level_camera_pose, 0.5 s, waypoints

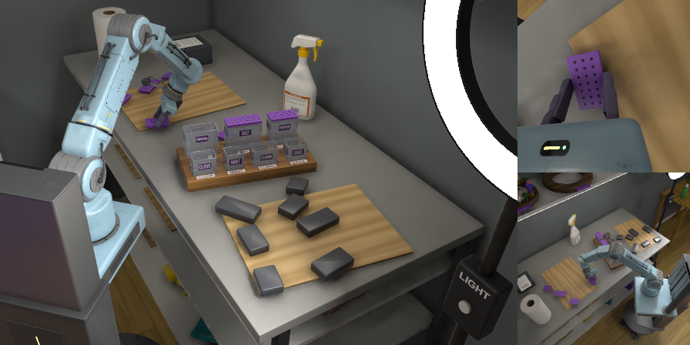R -319 904 1551, -56 82 -13, -22 0 97, 45. Base. Camera 936, 2 59 81, 100 -3 0
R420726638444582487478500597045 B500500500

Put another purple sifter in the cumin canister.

R420718638444582487478500597036
